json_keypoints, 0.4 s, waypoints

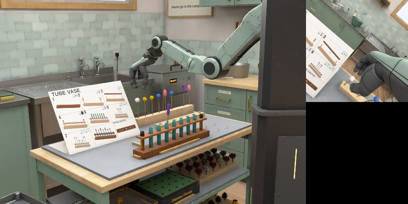R 553 556 248, 0 1 -100, 64 77 1, 38, tips 19 28 149, 30 85 150, 8 85 150, -13 48 80. Base. Camera -1382 484 592, 98 0 -22, 0 -100 -1
{"arm": {"points": [552.3, 555.0, 368.0, 533.8, 533.4, 247.9, 571.2, 578.0, 248.2], "thumb": [19.2, 27.6, 149.0], "index": [30.5, 84.9, 149.6], "middle": [8.2, 85.0, 149.6], "ring": [-13.2, 48.4, 79.6]}, "base": [0.0, 0.0, 0.000]}

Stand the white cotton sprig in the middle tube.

{"arm": {"points": [581.6, 568.9, 321.8, 563.7, 547.3, 201.5, 601.3, 591.6, 202.0], "middle": [8.2, 85.1, 150.0], "ring": [-13.2, 48.5, 79.6]}, "base": [-0.1, 0.0, 0.000]}
